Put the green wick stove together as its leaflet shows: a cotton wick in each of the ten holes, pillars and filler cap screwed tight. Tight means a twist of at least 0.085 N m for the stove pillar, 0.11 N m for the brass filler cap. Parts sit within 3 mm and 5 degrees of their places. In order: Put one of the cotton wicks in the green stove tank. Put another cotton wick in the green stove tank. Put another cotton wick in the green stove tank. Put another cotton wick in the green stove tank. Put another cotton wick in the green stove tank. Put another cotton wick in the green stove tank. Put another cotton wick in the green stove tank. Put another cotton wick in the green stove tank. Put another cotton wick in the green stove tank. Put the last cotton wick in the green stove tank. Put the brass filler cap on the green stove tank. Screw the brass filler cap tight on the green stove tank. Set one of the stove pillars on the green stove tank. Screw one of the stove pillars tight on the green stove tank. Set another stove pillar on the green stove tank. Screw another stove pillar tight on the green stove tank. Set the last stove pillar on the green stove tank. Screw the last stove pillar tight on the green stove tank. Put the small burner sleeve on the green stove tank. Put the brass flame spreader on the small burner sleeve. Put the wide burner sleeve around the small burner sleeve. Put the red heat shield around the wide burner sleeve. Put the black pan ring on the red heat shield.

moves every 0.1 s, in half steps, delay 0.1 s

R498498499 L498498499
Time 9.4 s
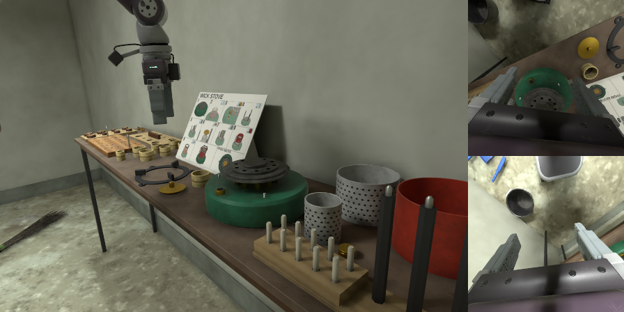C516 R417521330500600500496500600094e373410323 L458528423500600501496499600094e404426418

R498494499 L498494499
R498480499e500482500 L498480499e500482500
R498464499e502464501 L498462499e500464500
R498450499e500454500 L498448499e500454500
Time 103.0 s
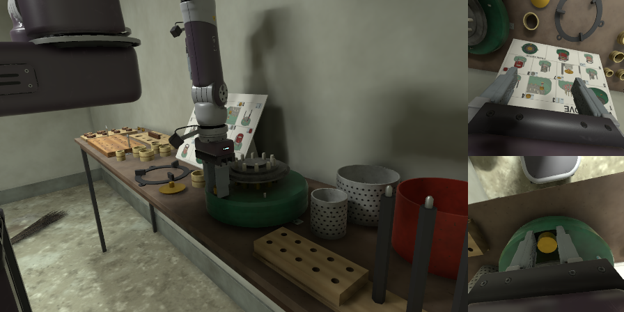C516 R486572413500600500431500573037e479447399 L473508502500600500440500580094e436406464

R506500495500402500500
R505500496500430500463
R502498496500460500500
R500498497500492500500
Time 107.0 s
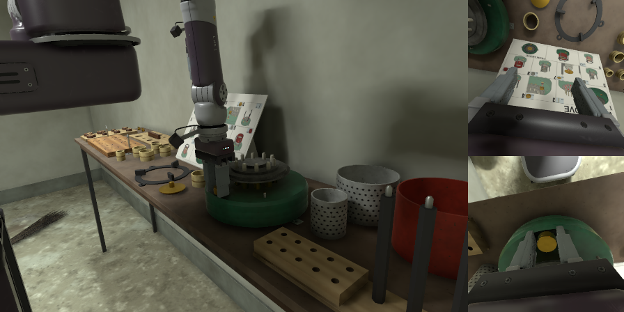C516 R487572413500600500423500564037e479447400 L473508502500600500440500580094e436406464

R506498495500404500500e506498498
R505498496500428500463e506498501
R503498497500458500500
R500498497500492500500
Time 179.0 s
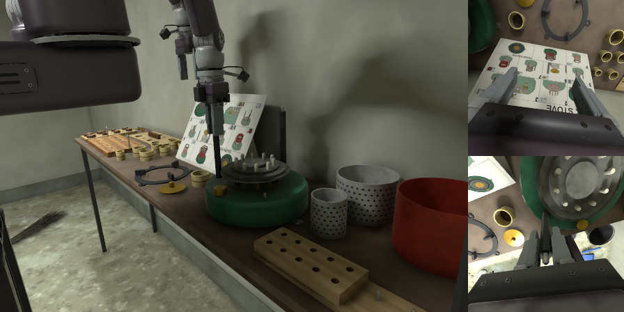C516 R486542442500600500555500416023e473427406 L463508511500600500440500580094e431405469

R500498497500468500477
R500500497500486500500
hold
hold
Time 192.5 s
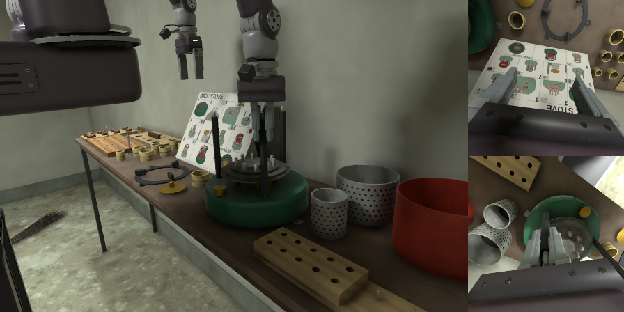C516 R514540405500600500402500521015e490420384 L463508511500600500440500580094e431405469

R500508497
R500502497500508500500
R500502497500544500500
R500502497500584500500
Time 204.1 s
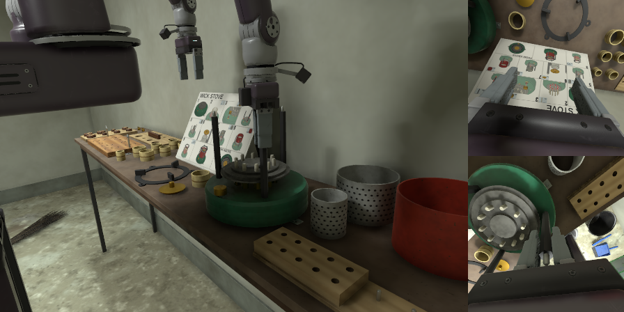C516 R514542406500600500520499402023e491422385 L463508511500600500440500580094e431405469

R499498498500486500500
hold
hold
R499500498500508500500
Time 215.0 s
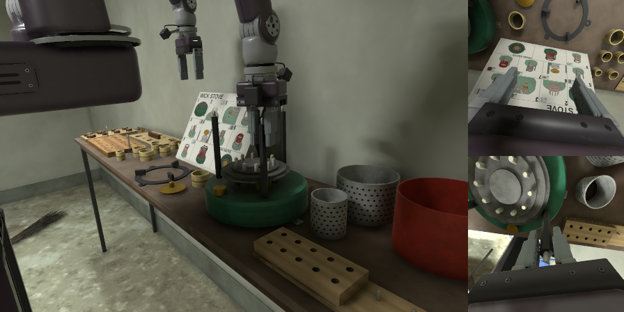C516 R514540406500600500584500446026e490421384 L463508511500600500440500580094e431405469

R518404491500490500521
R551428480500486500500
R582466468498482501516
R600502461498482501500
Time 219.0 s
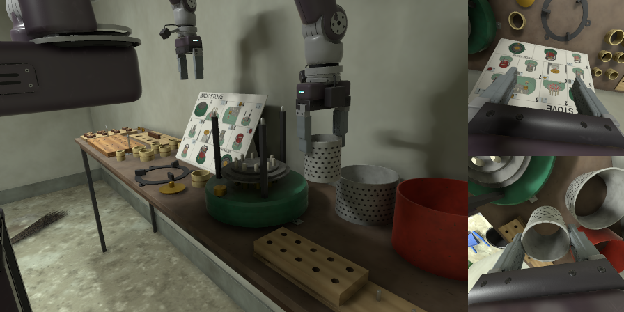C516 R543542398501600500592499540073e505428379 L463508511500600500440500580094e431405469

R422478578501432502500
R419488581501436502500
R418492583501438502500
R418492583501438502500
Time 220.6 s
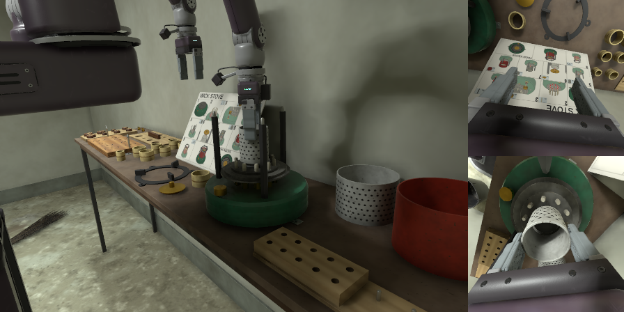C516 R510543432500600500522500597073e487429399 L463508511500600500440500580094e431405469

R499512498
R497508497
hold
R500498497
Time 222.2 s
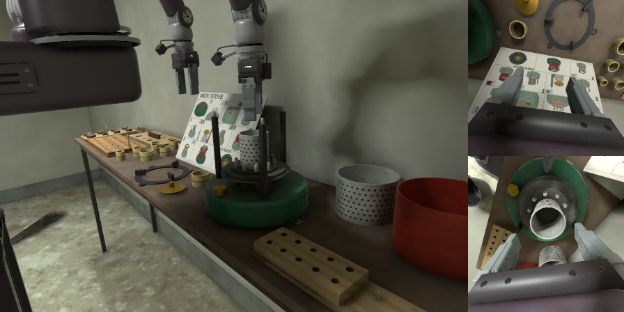C516 R512528430501600500522500597094e485419394 L460522502500600500440500580075e433407470

R546458417 L480580437
R551478408e516484443 L480582437500500500493e520522509
R553490403 L478582438
R554494401 L477582436500500500492
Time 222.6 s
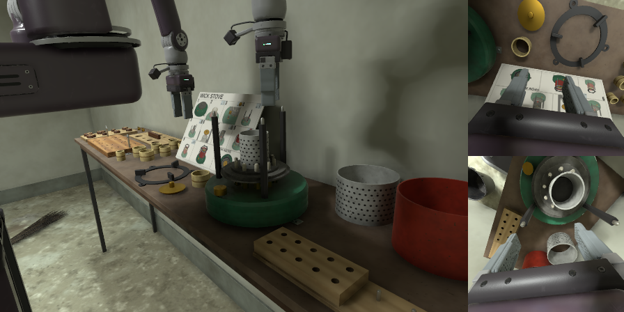C516 R523520410500600501522499597094e487411380 L455542487500600500440500580060e441418472

R554494401 L477582436
R554494401 L478582438500500500492
R555494402 L478582438
R553496403 L480580439502500499494
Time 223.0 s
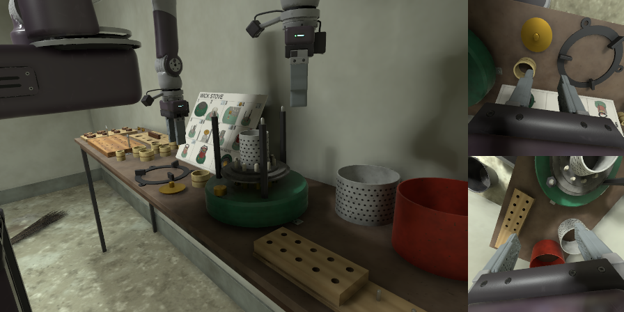C516 R533519393500600501522499597094e491410372 L452557476500600500440500580044e448428473

R553496403 L479574442
R553494403 L480566449
R548494410499500498500 L487544464
R542496418 L491526479
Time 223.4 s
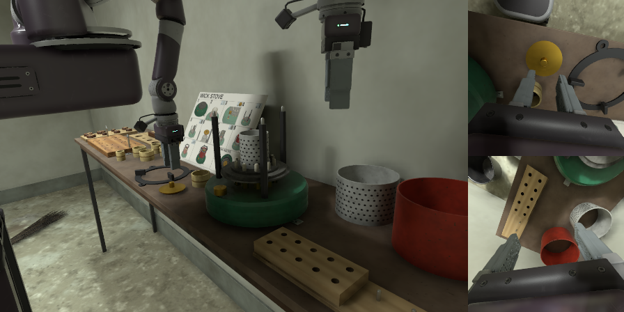C516 R545518371500600501522499597094e497411360 L448573464500600500440500580038e458447470

R529496441 L497510493
R517498463
R507498484
R501498494 L497498500
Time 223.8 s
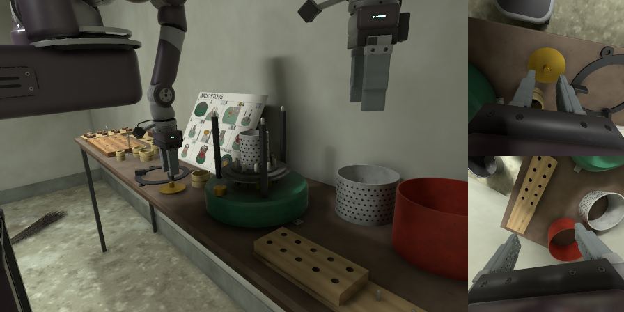C516 R550518362500600500522500597094e500412356 L448575463500600500440500580038e459449470

hold
hold
hold
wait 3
L497524500
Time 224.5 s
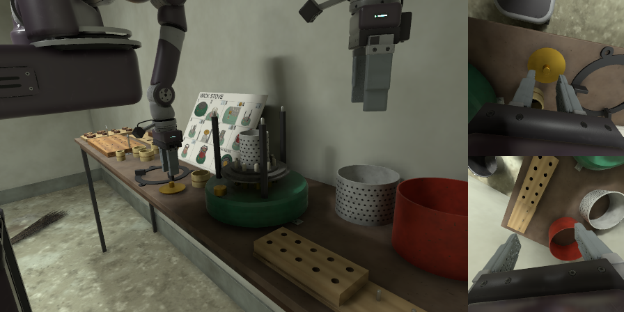C516 R550518362500600500522500597094e500412356 L448575463500600500440500580038e459449470

L497548500
L494554499
L494546499
L496528498
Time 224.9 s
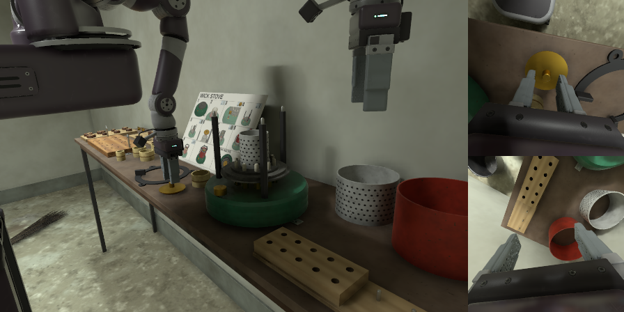C516 R550518362500600500522500597094e500412356 L447583463500600500440500580038e460457471

hold
R497498500
L498498501500498500462
hold
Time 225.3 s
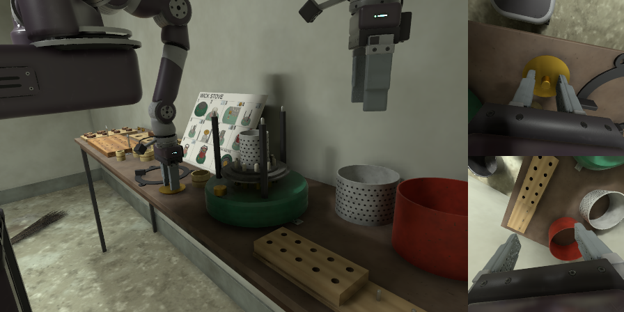C516 R550518362500600500522500597094e500412356 L447586462500600500440500580038e460461471

L498498501500500500500
L499498498
L499494498
L499466498
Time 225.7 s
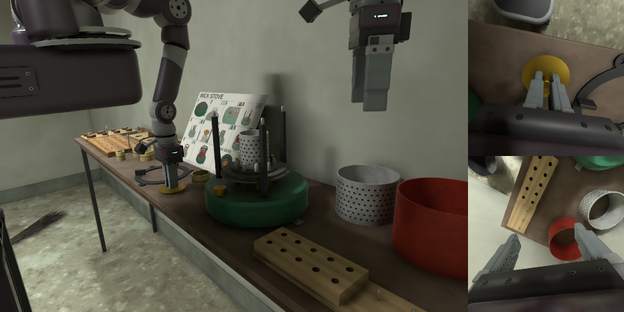C516 R550518362500600500522500597094e500412356 L447586463500600500440500580015e460461471

L497432500
L497404500
L497390500
L499384498
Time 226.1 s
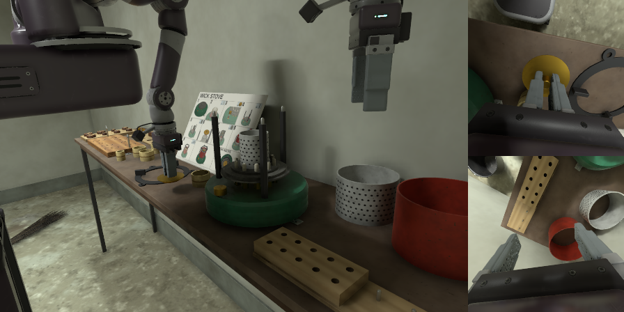C516 R550518362500600500522500597094e500412356 L447571463500600500440500580015e457442469

L499382498
L497384500
L499382498e442380462
Re500502500 L502384496e436388452
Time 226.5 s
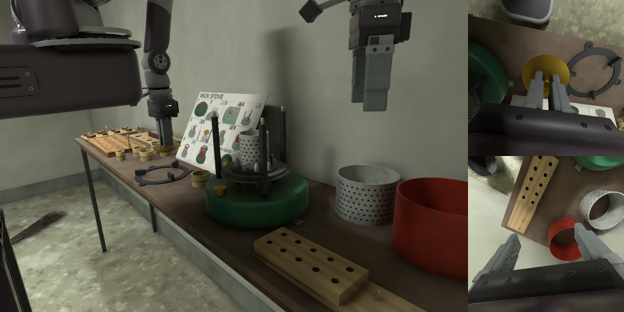C516 R550518362500600500522500597094e500412357 L447550463500600501440500580015e450423464

L512386493
L532398479498500501500
L556412471
L580442459
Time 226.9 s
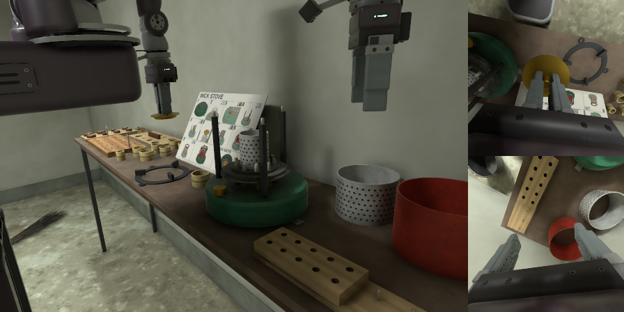C516 R550518362500600500522500597094e500412357 L452524460500600501440499580015e435399448

L596466451
L604486447
L604496447
L603498446498500497500
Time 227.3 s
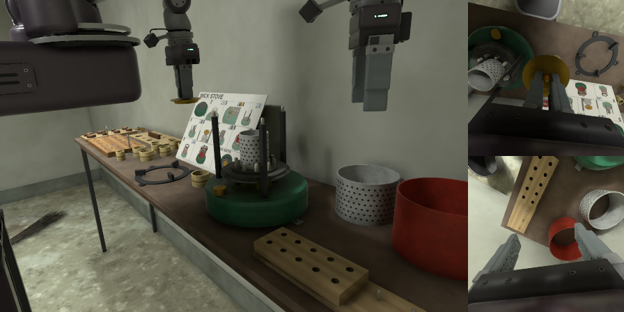C516 R550518362500600500522500597094e500412357 L472518451499600501440498580015e442400439

L604498445
L603498446
L604500445
L601508447
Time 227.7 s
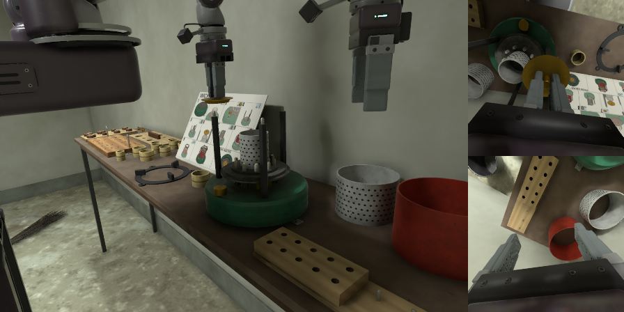C516 R550518362500600500522500597094e500412356 L494518440499600501440499580015e452407432

L593520453
L560538470
L526546484
L505532496
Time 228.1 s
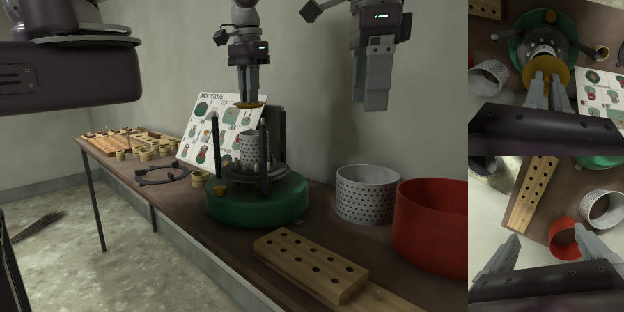C516 R550518362500600500522500597094e500412357 L510524432499600501440499580015e462418429

L497510500499500498500
hold
hold
hold
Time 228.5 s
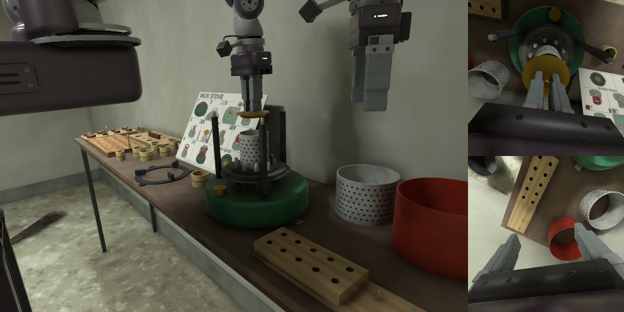C516 R550518362500600500522500597094e500412357 L510527431500600500440500580015e462419429

hold
L498498501
L498498504
hold
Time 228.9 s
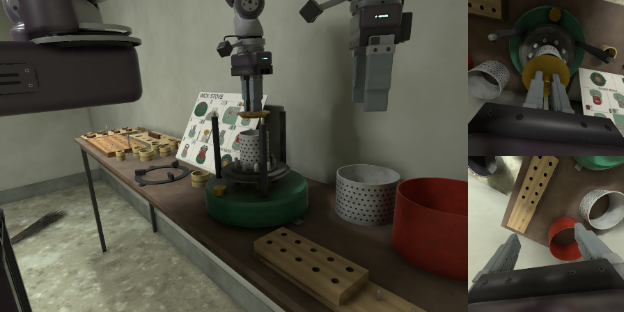C516 R550518362500600500522500597094e500412356 L510527431500600500440500580015e462419429

hold
L497498500
hold
L497508503
L495526507
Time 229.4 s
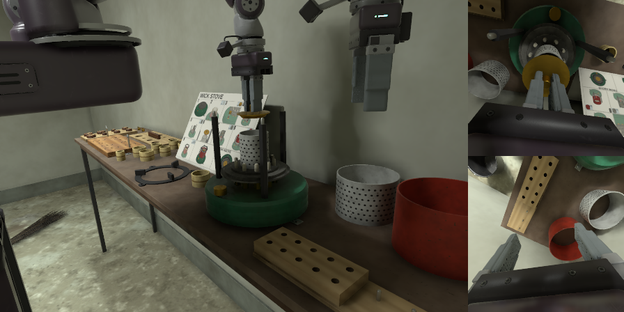C516 R550518362500600500522500597094e500412357 L510527432500600500440500580015e462419429

L496538508
L497544505
L497540503
L497530500
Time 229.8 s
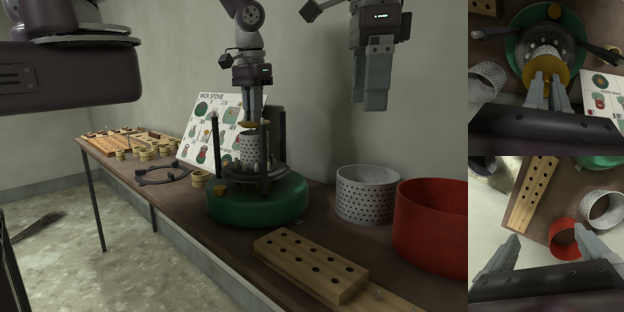C516 R550518362500600500522500597094e500412357 L510536433499600500440500580015e466425430

L497516500
hold
hold
hold
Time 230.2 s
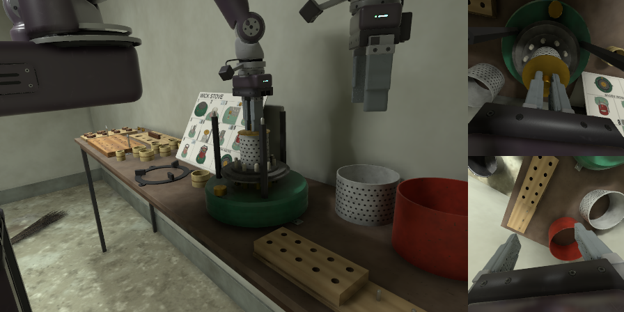C516 R550518362500600500522500597094e500412356 L510539433500600500440500580015e467427430

hold
L497498500500500500515
hold
hold
hold
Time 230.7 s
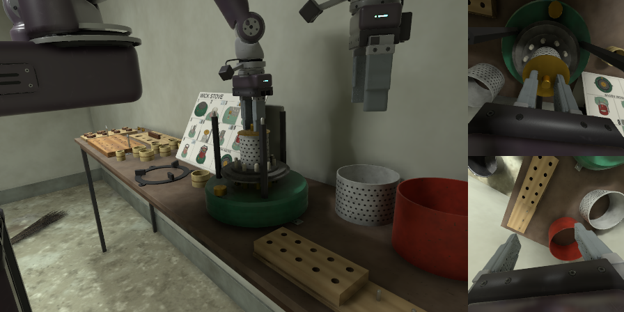C516 R550518362500600500522500597094e500412357 L510539433500600500440500580030e467427430

R498500504500500500492 L497494500
R505516516 L497470500
R517536530500500500487 L493446503
R528556547 L473436521
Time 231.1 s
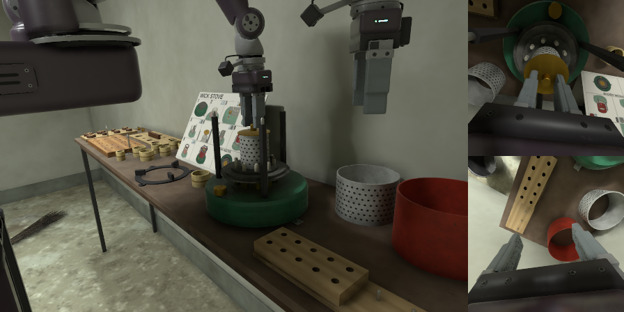C516 R551520364500600500522500597074e501413357 L510535433500600500440500580030e466425430

R535570559500500500487 L451442542
R538576567 L433458557
R539578568500500497486 L422476565
R540578566 L414486569
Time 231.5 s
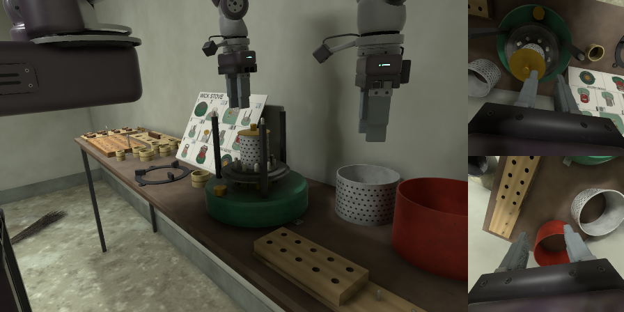C516 R560537378499600499523501597046e513430366 L498525443501600500440501580030e456412436

R540578566503500497488 L413488570
R537574562 L416488568
R533568558500500497496 L416488568
R526552546 L414488569
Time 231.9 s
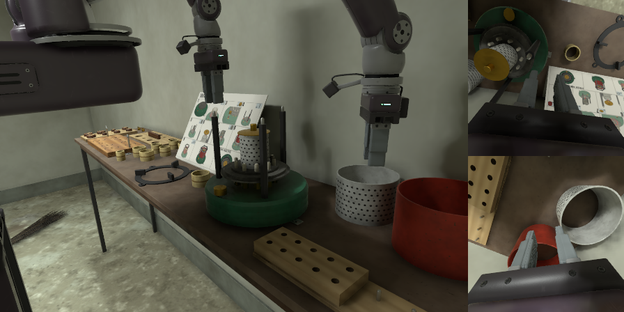C516 R568553391499600499523501597030e521448374 L481523457501600499440501580030e446405445

R517532530 L415488570
R508514514 L414488569
L414488569
L414488569
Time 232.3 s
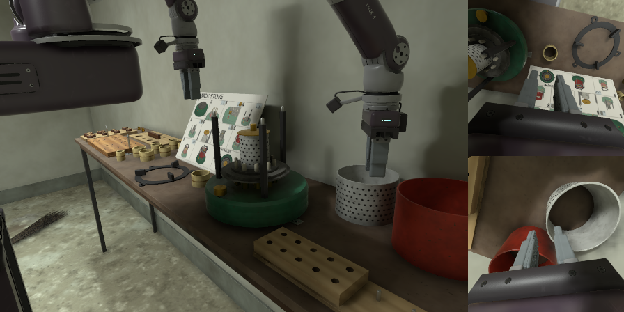C516 R571558395499600499523501597030e522455377 L464520471501600499440501580030e436401453

R497496500502500499500 L416488568
L420488564
R498498501 L433490557
L452494539
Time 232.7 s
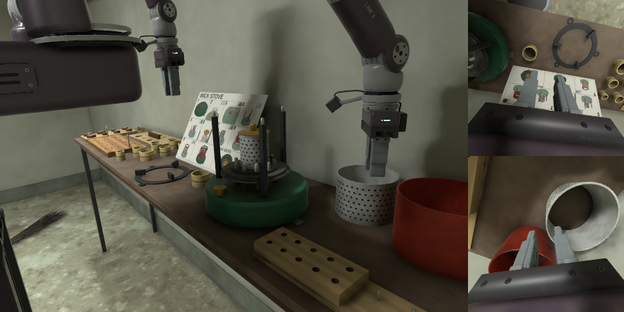C516 R571558395500600500523500597030e522454376 L449518484501600499440501580030e426399460

L470496524
L485496510
hold
hold
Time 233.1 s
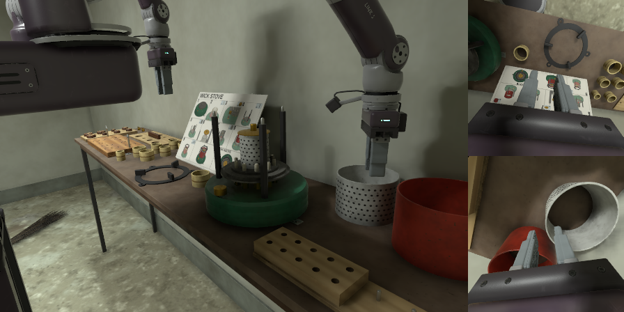C516 R571558395500600500523500597030e522454377 L445518488500600499440500580030e424399461

hold
hold
R499514498
R499532498
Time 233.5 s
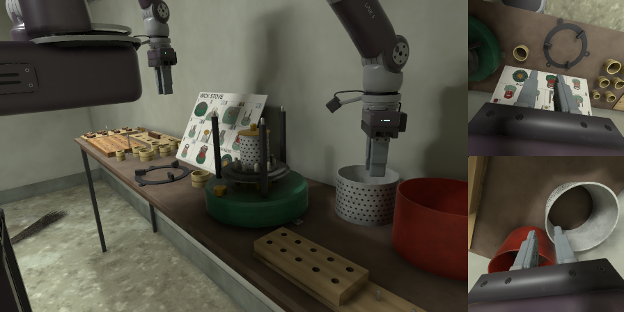C516 R571558395500600500523500597030e522454377 L445518488500600500440500580030e424399461

R497544500
R498544501
R498540501
R500530500
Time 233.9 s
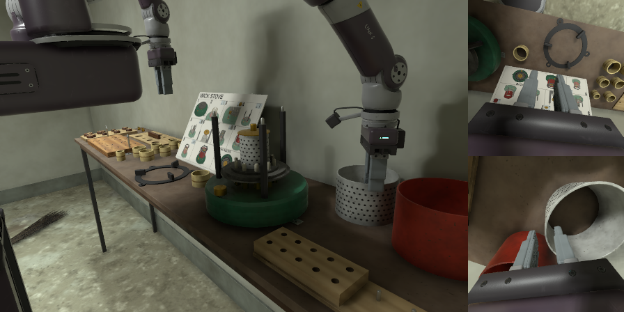C516 R571567395500600500523500597030e523462377 L445518488500600500440500580030e424399461

R497516500
hold
hold
hold
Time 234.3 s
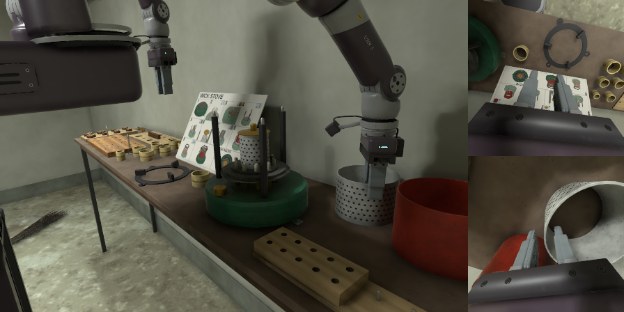C516 R571570395500600500523500597030e523466377 L445518487500600500440500580030e424399461

R499498498
R499498498500500500470
hold
hold
hold
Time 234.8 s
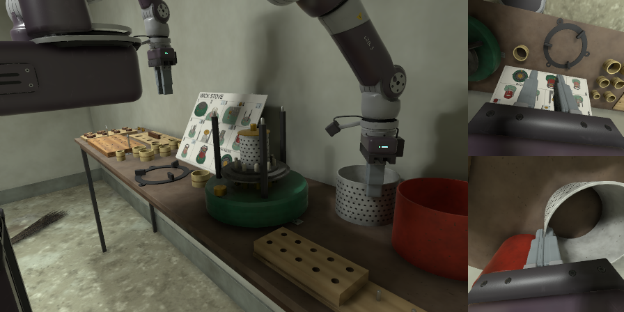C516 R571570395500600500523500597004e523466377 L445518488500600500440500580030e424399461

R497480500500498500500
R499452498500494500500
R500418500502486499500
R500394500502478499500
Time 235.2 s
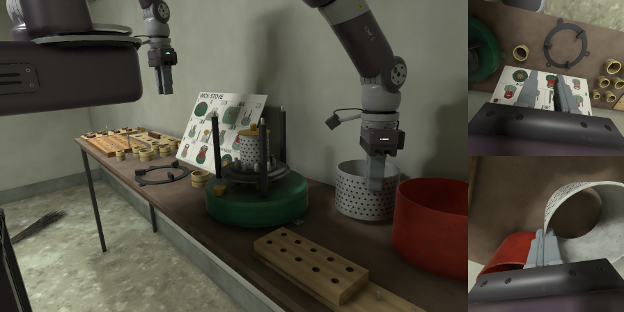C516 R571565395500600499519501598004e523462377 L445518488500600500440500580030e424399461

R497384500500474500500 L497500500502500499500
R498382501501472502500 L497500500
R498382501501472502500
R496382501500472500500
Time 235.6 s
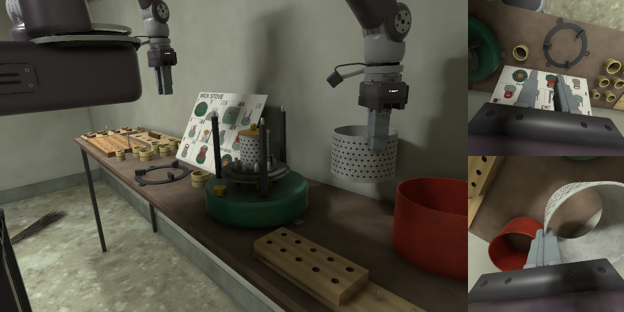C516 R571542395500600500500500600004e520444376 L445518488500600500440500580030e424399461

R485386507500470500500
R467392516503466500500
R444408527503464500500
R422430537500464500500
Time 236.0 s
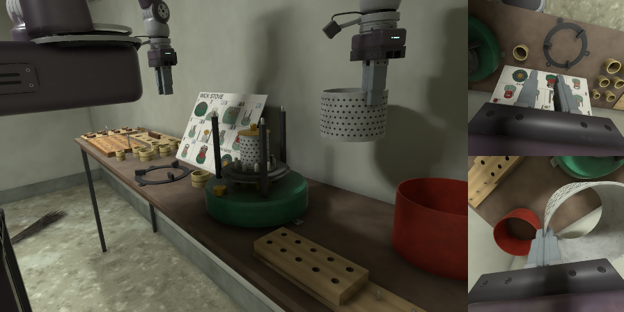C516 R567520397500600500477500597004e513428375 L445518488500600500440500580030e424399461

R407454544500466500500
R399470547501468502500
R397480547501470502500
R397484547500472503500
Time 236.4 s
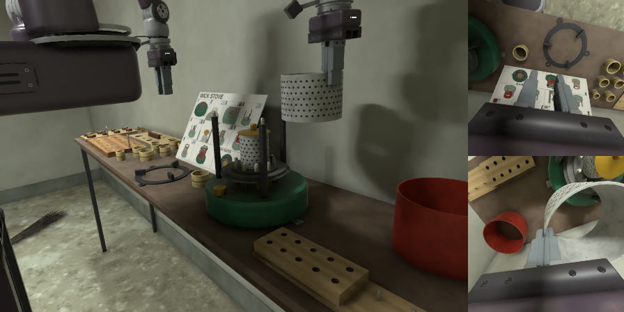C516 R545511408501600499452501588004e497413378 L445518488500600500440500580030e424399461

R396484550501472502500
R398484548503472503500
R413494539503476503500
R440512525501482502500
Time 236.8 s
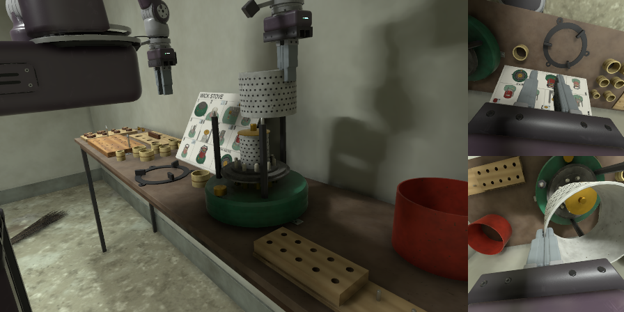C516 R527509417501600500438501578004e487409381 L445518488500600500440500580030e424399461

R469518512
R488510504501496502500
hold
R499496498501500502500
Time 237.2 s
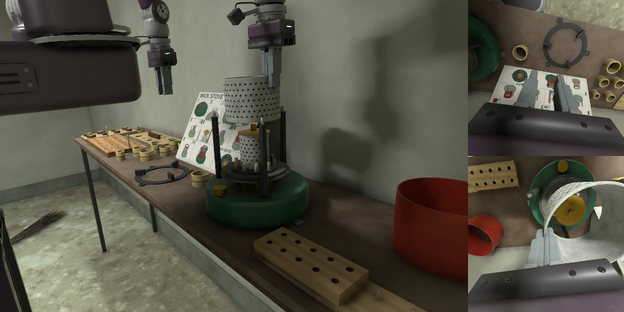C516 R521512420501600499433501574004e484409383 L445518488500600500440500580030e424399461

hold
hold
R499518498503500503500
R499540498
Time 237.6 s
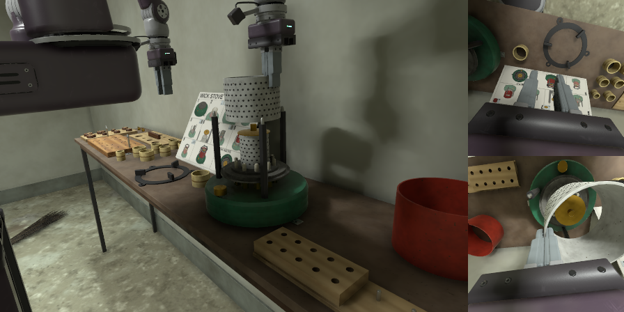C516 R521513420500600500433500574004e485410383 L445518488500600500440500580030e424399461

R497564497
R499576498
R498584497
R496582498
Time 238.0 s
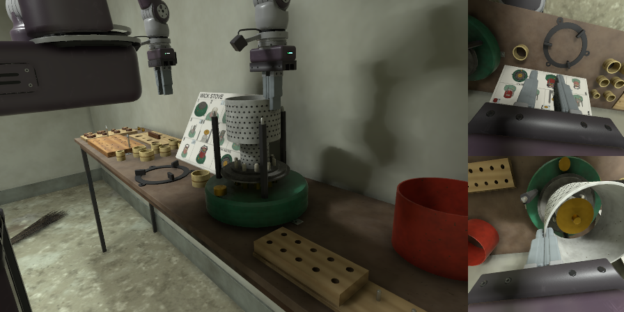C516 R522529420499600500433500575004e490419388 L445518488500600500440500580030e424399461

R496572498
R497556497
R497538497
R499522498
